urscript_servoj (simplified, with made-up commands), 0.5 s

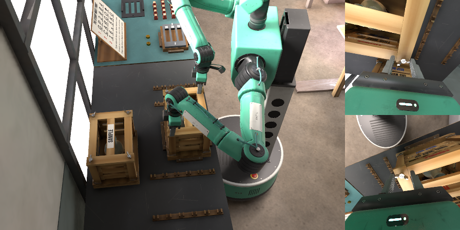R joints 113 -12 -94 109 -74 76 -64, 293 183 215, 6 1 -100, -4 100 0, 44. L joints 112 92 -101 130 91 -94 51, 401 446 215, 12 2 -99, -23 97 -1, 44. Torso joints 603. Base. Camera 272 1384 1472, 8 -63 -77, -99 -11 -2
right: servoj([1.9788, -0.2055, -1.6404, 1.9024, -1.2903, 1.3240, -1.1162])
right: rq_move(152)
left: servoj([1.9576, 1.6117, -1.7551, 2.2715, 1.5950, -1.6483, 0.8875])
left: rq_move(153)
set_torso([0.603])
set_base([0.000, 0.000, 0.0000])

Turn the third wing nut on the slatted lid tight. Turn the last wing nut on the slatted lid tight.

right: servoj([1.9630, -0.1932, -1.6428, 1.8867, -1.2524, 1.3170, -1.0349])
left: servoj([1.9207, 1.5582, -1.7357, 2.1982, 1.6828, -1.7171, 1.2837])
set_base([0.000, 0.000, -0.0004])
